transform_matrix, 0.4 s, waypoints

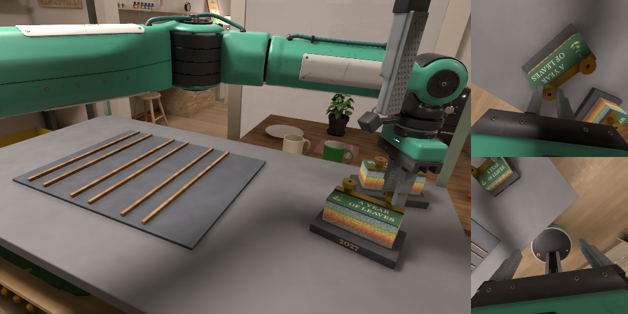R 497 -61 334, 0 0 -100, 0 -100 0, 110. L 758 96 109, 0 0 -100, 48 88 0, 25. Base. Camera 269 -131 387, 48 76 -43, 86 -51 4
right matrix: 1.000 0.000 -0.002 0.497 0.000 -1.000 0.000 -0.061 -0.002 0.000 -1.000 0.334; gripper: 0.110
left matrix: -0.878 0.478 -0.001 0.758 0.478 0.878 -0.002 0.096 0.000 -0.002 -1.000 0.109; gripper: 0.025
base: 0.000 0.000 0.000

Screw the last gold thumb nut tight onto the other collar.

right matrix: 1.000 0.000 -0.001 0.498 0.000 -1.000 -0.001 -0.061 -0.001 0.001 -1.000 0.334
left matrix: -0.880 0.474 -0.002 0.759 0.474 0.880 -0.002 0.097 0.001 -0.002 -1.000 0.109; gripper: 0.036
